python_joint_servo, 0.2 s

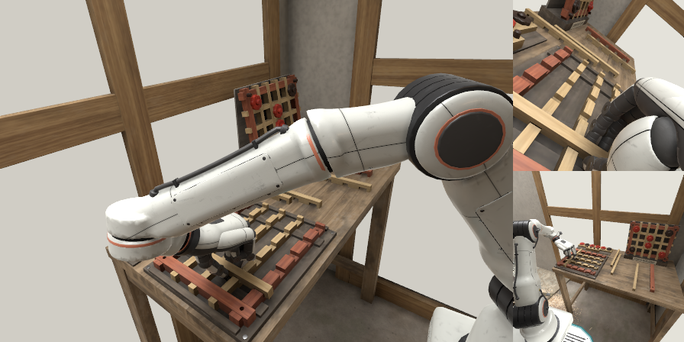R joints -28 30 85 -77 116 93, 595 105 47, -1 -18 -98, -10 -98 18, 12, tips 21 50 176, 34 83 177, 9 83 177, -15 61 79, -31 60 72. Torso joints 342. Base. Camera 250 480 524, 50 -75 -44, -84 -53 -6
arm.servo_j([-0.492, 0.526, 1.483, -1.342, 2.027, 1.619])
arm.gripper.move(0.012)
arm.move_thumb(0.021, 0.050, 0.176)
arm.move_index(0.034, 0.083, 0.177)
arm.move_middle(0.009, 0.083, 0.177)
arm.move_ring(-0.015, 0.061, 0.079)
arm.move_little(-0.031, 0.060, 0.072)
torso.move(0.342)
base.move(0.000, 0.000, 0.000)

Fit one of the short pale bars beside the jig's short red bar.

arm.servo_j([-0.497, 0.533, 1.477, -1.351, 2.035, 1.621])
arm.gripper.move(0.000)
arm.move_thumb(0.025, 0.081, 0.164)
arm.move_index(0.031, 0.067, 0.171)
arm.move_middle(0.008, 0.068, 0.171)
arm.move_ring(-0.015, 0.062, 0.079)
arm.move_little(-0.030, 0.059, 0.073)
